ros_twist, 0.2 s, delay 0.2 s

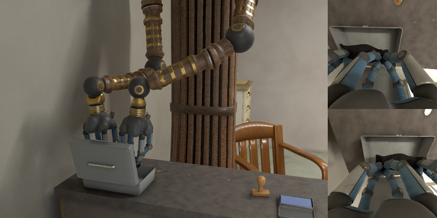R 613 -234 111, 0 10 -99, 70 71 7, 6, tips 0 -11 179, 17 1 179, 1 14 178, -14 1 179. L 612 -101 112, 0 -10 -99, -72 69 -7, 7, tips 0 15 177, 14 0 179, -1 -12 179, -17 1 177. Camera 1720 426 577, -92 -33 -21, -34 94 -1

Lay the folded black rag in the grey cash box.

right_twist: {linear: {x: -0.008, y: -0.001, z: -0.075}, angular: {x: 0.04, y: 0.02, z: -0.04}}
right_gripper: {position: 0.000}
right_thumb: {thumb_x: 0.000, thumb_y: 0.000, thumb_z: 0.000}
right_index: {index_x: 0.000, index_y: 0.000, index_z: 0.000}
right_middle: {middle_x: 0.000, middle_y: 0.000, middle_z: 0.000}
right_ring: {ring_x: 0.000, ring_y: 0.000, ring_z: 0.000}
left_twist: {linear: {x: -0.007, y: -0.007, z: -0.077}, angular: {x: -0.04, y: -0.02, z: -0.04}}
left_gripper: {position: 0.000}
left_thumb: {thumb_x: 0.000, thumb_y: 0.000, thumb_z: 0.000}
left_index: {index_x: 0.000, index_y: 0.000, index_z: 0.000}
left_middle: {middle_x: 0.000, middle_y: 0.000, middle_z: 0.000}
left_ring: {ring_x: 0.000, ring_y: 0.000, ring_z: 0.000}
